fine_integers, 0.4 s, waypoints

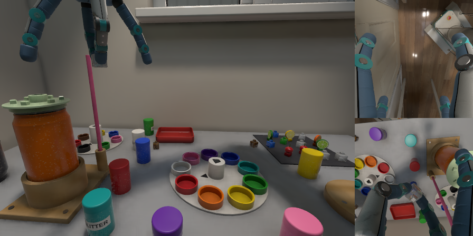R 410 -144 252, 1 -1 -100, 99 -11 1, 12, tips 0 -13 122, 76 0 121, 0 12 122, -76 0 121. L 389 266 340, 0 0 -100, 0 -100 0, 126, tips 0 73 123, 73 0 123, 0 -73 123, -73 0 123. Base. Head -42 16. Camera 147 -62 231, 71 -64 -28, -67 -74 0
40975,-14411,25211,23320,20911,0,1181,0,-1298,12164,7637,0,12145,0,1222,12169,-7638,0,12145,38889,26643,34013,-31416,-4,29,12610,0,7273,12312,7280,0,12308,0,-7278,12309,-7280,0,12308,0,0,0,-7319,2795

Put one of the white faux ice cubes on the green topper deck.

47114,-6954,23843,23005,21304,61,21,0,581,10954,7602,0,12161,0,-1470,10274,-7602,0,12160,38888,26629,34012,-31421,1,31,12610,0,7273,12312,7281,0,12308,0,-7278,12309,-7280,0,12308,14,0,-5,-7312,2794
